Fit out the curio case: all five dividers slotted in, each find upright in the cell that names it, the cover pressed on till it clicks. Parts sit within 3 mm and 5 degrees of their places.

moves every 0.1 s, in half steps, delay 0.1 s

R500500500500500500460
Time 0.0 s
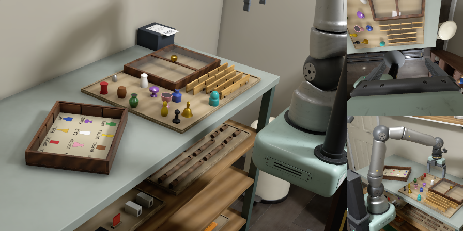C528 R577629693500600500556500583110e606545611

R493512503500502500460
R486528508500506500460
R479542511500516500460
R477546512500528500466
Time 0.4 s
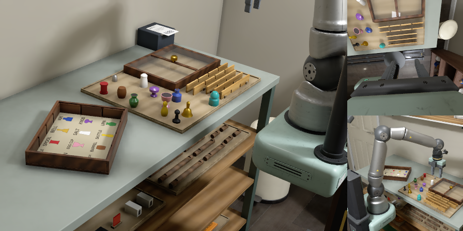C528 R574633694500600500559500580037e605546612

R477546512500534500500
R477546512500536500500
R477546512500538500500
R476546513500536500500
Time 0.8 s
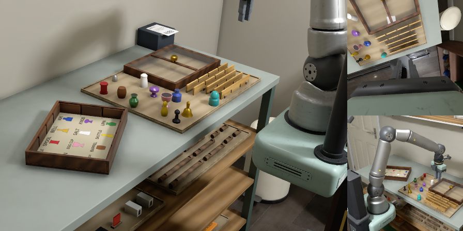C528 R569643696500600500578500562018e601548619

R476546513502536501500
R477546512502536501500
R478546510500536500500
R477546512500536500500
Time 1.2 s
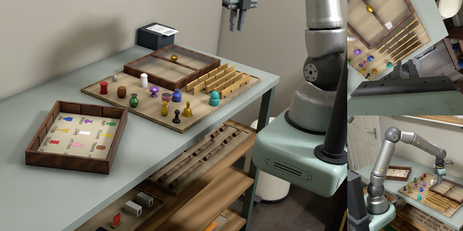C528 R564654699500600500593500538018e595551625

R477544512500536500500
R477544512500536500500
R476546513502536501500
R477546512502536501500
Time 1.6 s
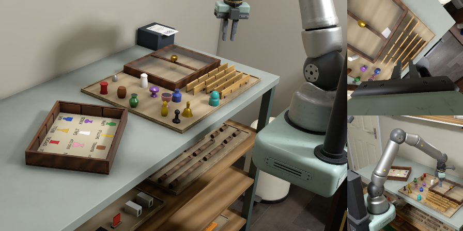C528 R559664702500600500599500510018e589555631

R477546512500536500500
R477546512500536500500
R477546512500536500500
R478546510500536500500
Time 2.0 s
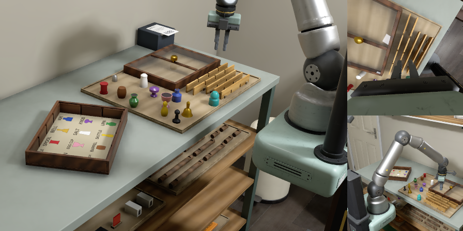C528 R554674704500600500598500482018e582560637

R479548511502536501500
R479548511502536501500
R482548510500536500500
R483552509500532500500
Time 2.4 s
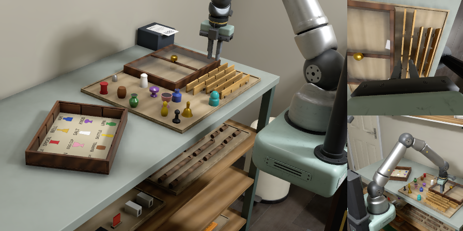C528 R549685707500600500589500455018e574567642

R487546506500522500500
R493536503500512500500
R499522502
hold
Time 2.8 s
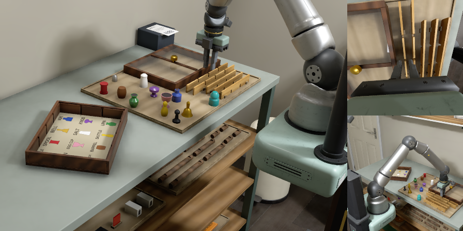C528 R547694708500600500582499443018e569573646

hold
hold
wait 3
R499512502
R499526502
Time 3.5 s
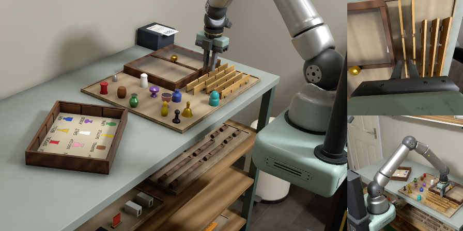C528 R547695708500600500582500443018e569574646

R500536500
R501538498
R500530500
R500520500
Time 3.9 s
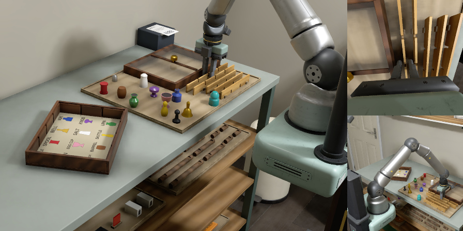C528 R547702708500600500582500443018e567577649

R498510499
hold
R500500500
hold
R500500500500500500482
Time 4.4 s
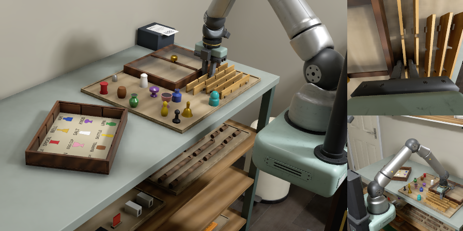C528 R546704708500600500582500443018e566579650

R500500500
hold
hold
R500496500
R500476500
